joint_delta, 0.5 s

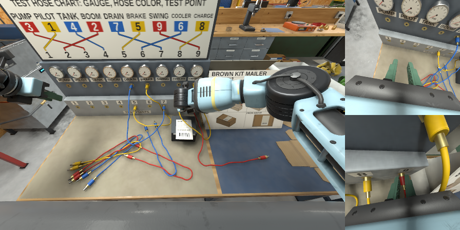R joints 110 8 -120 76 -122 73 -109, 638 -109 83, 57 -34 -75, 3 -90 43, 14. L joints 126 82 -100 114 -103 68 -145, 501 440 259, 57 1 -82, 0 -100 -1, 27. Torso joints 477. Base. Head 0 47. Camera 145 0 548, 68 0 -73, 0 -100 0

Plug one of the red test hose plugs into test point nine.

R498496502488508501492513 B500500500 E500500
